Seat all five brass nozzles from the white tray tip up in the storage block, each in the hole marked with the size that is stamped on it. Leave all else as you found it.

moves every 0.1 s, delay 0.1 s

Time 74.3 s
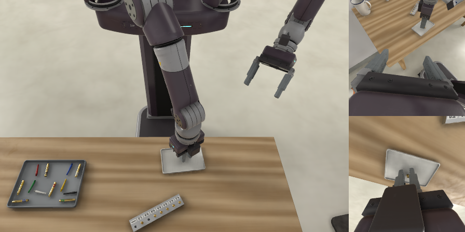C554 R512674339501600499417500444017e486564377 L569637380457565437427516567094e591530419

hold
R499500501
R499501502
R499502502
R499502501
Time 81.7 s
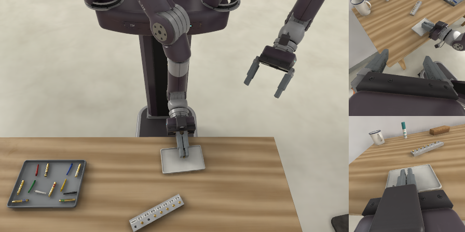C554 R511672338512520403401500487007e496593400 L569637380457565437427516567094e591530419

hold
R499499501
hold
hold
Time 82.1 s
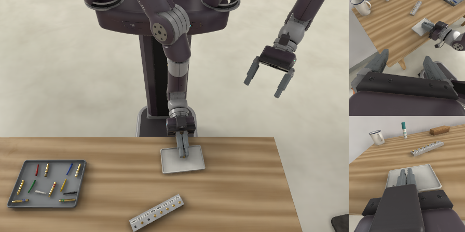C554 R511672338512521403401500487007e496593400 L569637380457565437427516567094e591530419

hold
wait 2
R499499501500500500510
R499499501500500500506
hold
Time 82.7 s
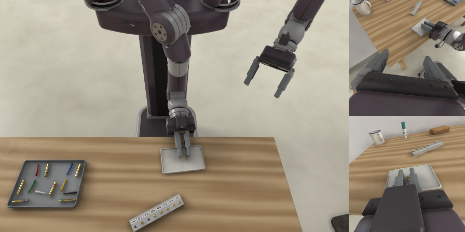C554 R511672339512521403401500487013e496592400 L569637380457565437427516567094e591530419

hold
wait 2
R499494500
R499490500501499500500
R500493500506497502500
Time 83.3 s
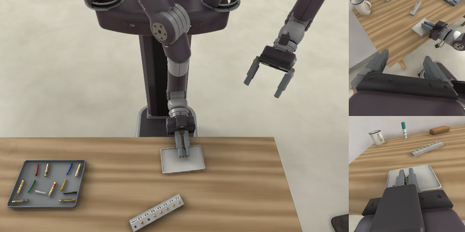C554 R511671338513521403401500487013e497590400 L569637380457565437427516567094e591530419

R500497500511494504500
R500498500513492505500
R500498499514492505504
R500499500514492506500
